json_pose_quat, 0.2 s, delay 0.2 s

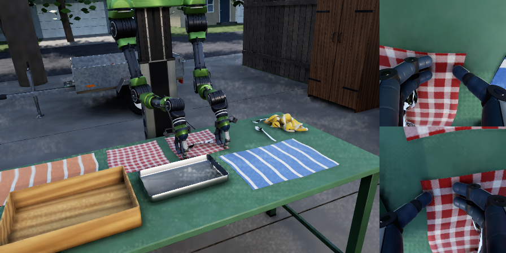R 617 -103 17, -2 0 -100, -100 -1 2, 29, tips 0 -24 145, 12 22 146, -12 22 146. L 618 118 17, -2 0 -100, 100 1 -2, 28, tips 0 23 145, 12 -23 146, -12 -22 147. Base. Camera 1787 -504 673, -86 33 -39, 38 93 -5
{"right": {"position": [0.617, -0.103, 0.017], "rotation": [0.006, 0.709, -0.705, -0.008], "gripper": 0.029, "thumb": [0.000, -0.024, 0.145], "index": [0.012, 0.022, 0.146], "middle": [-0.012, 0.022, 0.146]}, "left": {"position": [0.618, 0.118, 0.017], "rotation": [0.006, -0.704, -0.710, 0.008], "gripper": 0.028, "thumb": [0.000, 0.023, 0.145], "index": [0.012, -0.023, 0.146], "middle": [-0.012, -0.022, 0.147]}, "base": [0.000, 0.000, 0.000]}

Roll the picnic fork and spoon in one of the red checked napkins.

{"right": {"position": [0.612, -0.104, 0.015], "rotation": [0.008, 0.709, -0.705, -0.009], "gripper": 0.014, "thumb": [0.000, -0.013, 0.143], "index": [0.012, 0.013, 0.144], "middle": [-0.012, 0.013, 0.144]}, "left": {"position": [0.612, 0.118, 0.016], "rotation": [0.008, -0.705, -0.710, 0.009], "gripper": 0.019, "thumb": [0.000, 0.017, 0.144], "index": [0.012, -0.019, 0.145], "middle": [-0.012, -0.017, 0.146]}}
